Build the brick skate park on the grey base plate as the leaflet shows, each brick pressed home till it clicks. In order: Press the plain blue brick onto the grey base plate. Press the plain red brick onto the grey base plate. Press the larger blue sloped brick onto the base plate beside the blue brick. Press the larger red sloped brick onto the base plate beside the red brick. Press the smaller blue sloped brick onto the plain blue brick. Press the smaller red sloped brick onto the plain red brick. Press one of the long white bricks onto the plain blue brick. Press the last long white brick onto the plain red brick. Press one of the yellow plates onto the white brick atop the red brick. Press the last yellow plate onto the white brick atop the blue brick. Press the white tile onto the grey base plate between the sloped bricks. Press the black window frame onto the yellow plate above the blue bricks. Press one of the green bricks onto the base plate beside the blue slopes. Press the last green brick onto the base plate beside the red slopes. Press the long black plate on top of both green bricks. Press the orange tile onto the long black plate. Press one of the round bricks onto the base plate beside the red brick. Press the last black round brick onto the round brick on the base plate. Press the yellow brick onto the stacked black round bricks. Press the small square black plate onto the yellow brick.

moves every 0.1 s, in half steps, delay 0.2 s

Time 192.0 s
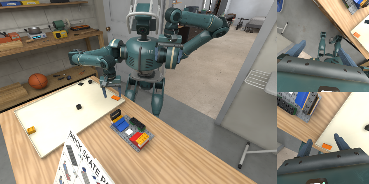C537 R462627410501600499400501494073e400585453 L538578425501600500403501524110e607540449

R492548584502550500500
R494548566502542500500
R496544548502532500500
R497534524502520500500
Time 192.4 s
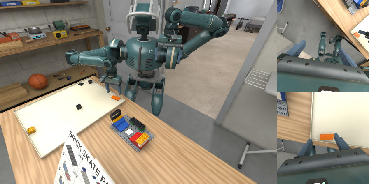C537 R459637430500600499406501534073e391589463 L538578425501600500403501524110e607540449

R499526508
R500514500
R500504500500500500500
Re498492502
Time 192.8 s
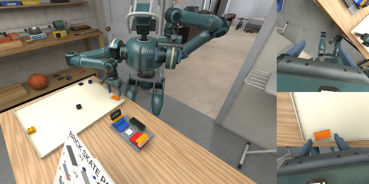C537 R459645437500600500413500549073e388593465 L538578425501600500403501524110e607540449

hold
hold
R502518500500500500503
R502534500502500498500
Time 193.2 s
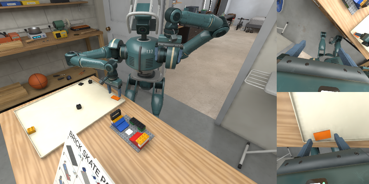C537 R459646437500600500413500549073e388592465 L538578425501600500403501524110e607540449

R502534500
R500524498
R500514500
R500508500
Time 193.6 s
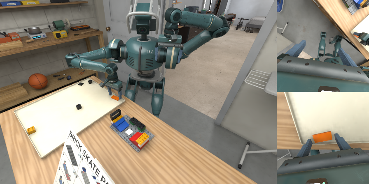C537 R459651437501600501413500549076e388595465 L538578425501600500403501524110e607540449

hold
hold
hold
R500500500500500500460
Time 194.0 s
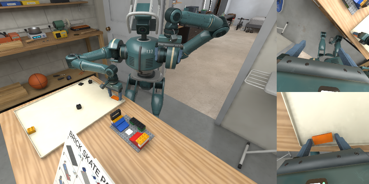C537 R459653437501600501413501549076e389596465 L538578425501600500403501524110e607540449

R500500500500500500460
R500500500500500500460
R500500500500500500460
R500500500500500500490
R500500500500500500490
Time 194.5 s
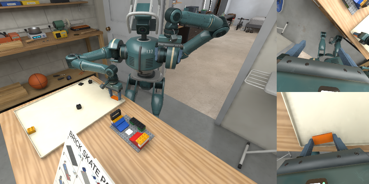C537 R459653437501600501413501549063e389596465 L538578425501600500403501524110e607540449

R500494500500500500490
R500482500
R500466500
R500452500
R500448500
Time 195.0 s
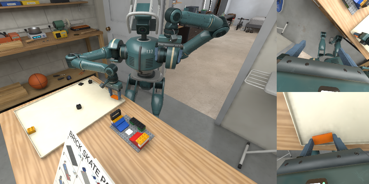C537 R459650437501600501413501549063e389595465 L538578425501600500403501524110e607540449

R500452500
R500468500
hold
R500496500
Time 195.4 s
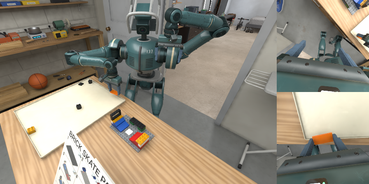C537 R459640437501600501413501549063e389590465 L538578425501600500403501524110e607540449

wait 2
B501501500
B503505500
B506510500
B509516500
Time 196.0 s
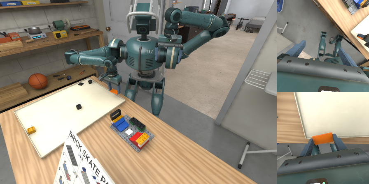C537 R459639437501600501413500549063e389589465 L538578425501600500403501524110e607540449

B512520500
B514525500
B517529500
B519532500
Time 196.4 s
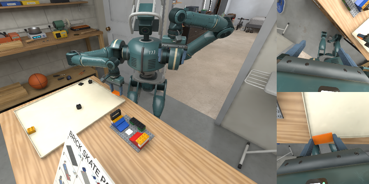C537 R464639432501600501413500549063e394589460 L543578420501600500403501524110e612540444

B520534501
B521536501
B522537500
B522537500
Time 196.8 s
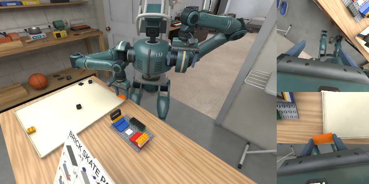C537 R475639421501600501413500549063e405589449 L554578409501600500403501524110e623540433

B521536500
B520535500
B519533500
B517529500
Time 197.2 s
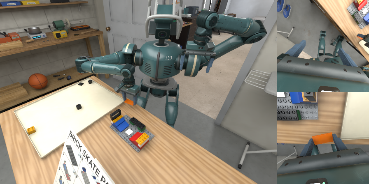C537 R488639408501600501413500549063e418589436 L567578396501600500403501524110e636540420

B515525500
B512521500
B510517500
B507512500
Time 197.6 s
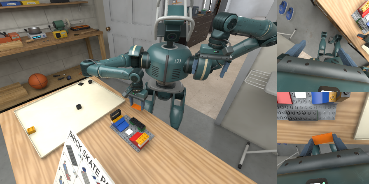C537 R499639397501600501413500549063e429589426 L578578385501600500403501524110e647540410

B504507500
hold
hold
hold
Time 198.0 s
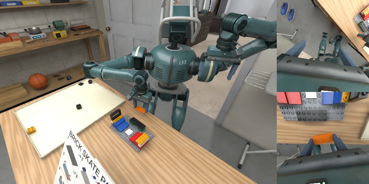C537 R504639393501600501413500549063e433589421 L583578381501600500403501524110e652540405

hold
hold
R499490496500502500500
R497482490500506500500
R493480473500512500500
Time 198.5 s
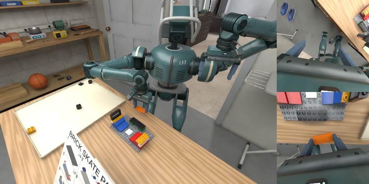C537 R503639393501600501413500549063e433589421 L583578381501600500403501524110e652540405

R487484456500516500500
R483496440500518502500
R482510433498520502500
R483524443498520502500
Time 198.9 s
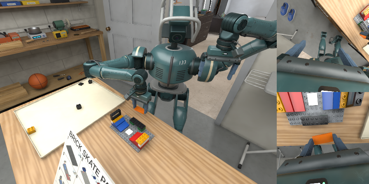C537 R502635387501600501417500556063e434588420 L583578381501600500403501524110e652540405

R489532460498516502500
R495530479
R499524494500504500500
R500512500
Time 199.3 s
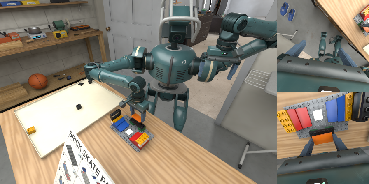C537 R499640376500600500425500566063e436590417 L583578381501600500403501524110e652540405

hold
hold
R500504502
R500510502500498498500
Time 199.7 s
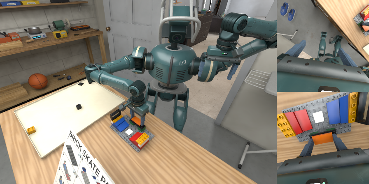C537 R499643375500600500426500568063e436592417 L583578381501600500403501524110e652540405

R500510500
R500508500
R500508500
R500508500
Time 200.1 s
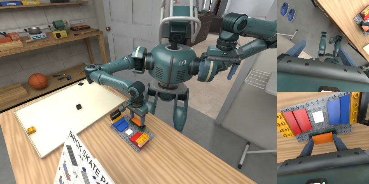C537 R499644375501600500426500567063e436592417 L583578381501600500403501524110e652540405

hold
hold
R500500500500500500510
hold
R500498500
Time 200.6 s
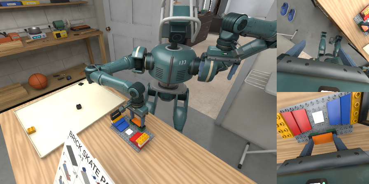C537 R499645375501600500426501567063e436593417 L583578381501600500403501524110e652540405

hold
R500492500
R500488500500500500465
R500490500
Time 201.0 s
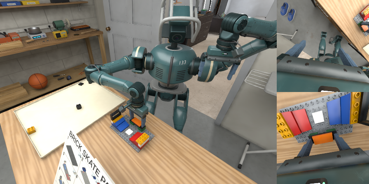C537 R499645375501600500426501567073e436593417 L583578381501600500403501524110e652540405

hold
hold
hold
R500504500
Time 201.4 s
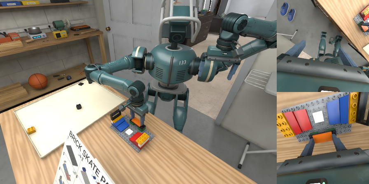C537 R499643375501600500426501567055e436592417 L583578381501600500403501524110e652540405

R500506500
R500506500
hold
hold
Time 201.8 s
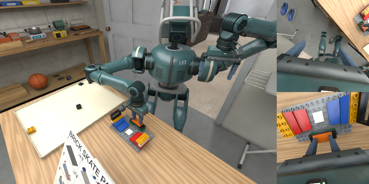C537 R499644375501600500426501567038e436592417 L583578381501600500403501524110e652540405

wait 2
R500504500
R500510500
R500516500
R500522500500500500500
R500526500
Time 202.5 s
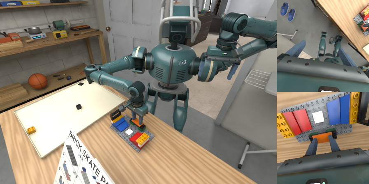C537 R499644375501600500426501567038e436593418 L583578381501600500403501524110e652540405

R500530500
R500532500
R500536500
R500538500
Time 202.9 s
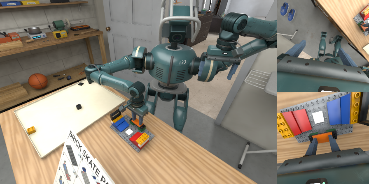C537 R499645375501600499426501567038e436593418 L583578381501600500403501524110e652540405

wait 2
R500504500502498500500
R498472502500494500512
R487442504498484500500
R470428512498476500500
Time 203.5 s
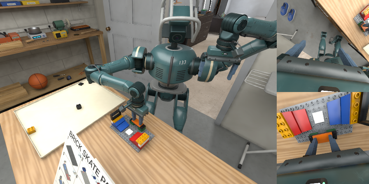C537 R499644375500600500425500567038e436593417 L583578381501600500403501524110e652540405

R441432523500466498500
R413442532500460498500
R394454541500456500500
R383466546502452502500
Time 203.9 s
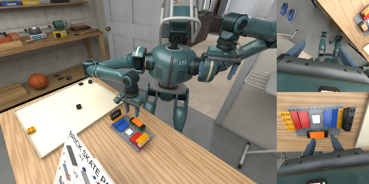C537 R489630378501600499414501550050e432588423 L583578381501600500403501524110e652540405

R379480548502452500500
R377490547502452500500
R375498549502450500500
R377504547500450500500
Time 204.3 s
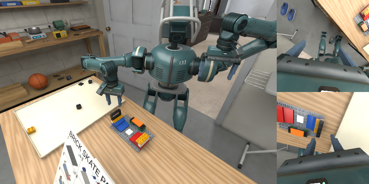C537 R464624388501600499402501518050e422589444 L583578381501600500403501524110e652540405

R379510548500452500500
R377516549500450502500
R379522548500450502500
R380530546500452502500
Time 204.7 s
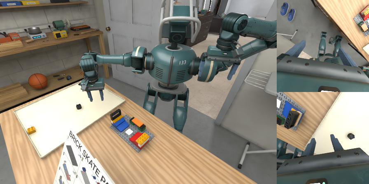C537 R438625398501600500402501483050e419592466 L583578381501600500403501524110e652540405

R388538543500454500500
R401544538500456500500
R422550531500462502500
R447552520500470502500
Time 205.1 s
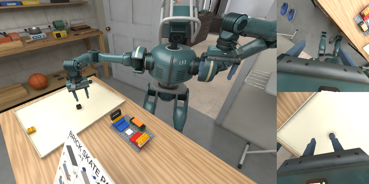C537 R413632407501600500413501450050e420593479 L583578381501600500403501524110e652540405

R475542509500482502500
R492532503500490502500
R500518500
R500506500
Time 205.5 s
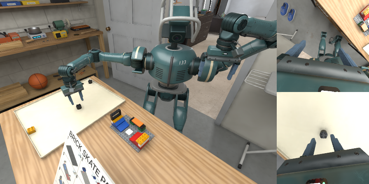C537 R403642411500600500424500435050e421594484 L583578381501600500403501524110e652540405

hold
hold
R498512498
R496526498
R496536500
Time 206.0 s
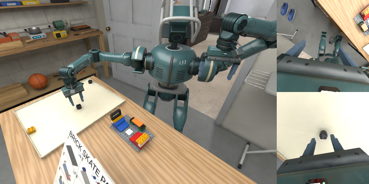C537 R403643411500600500425500434050e421594484 L583578381501600500403501524110e652540405

R498534500
R500524500
R502514500
R502506500
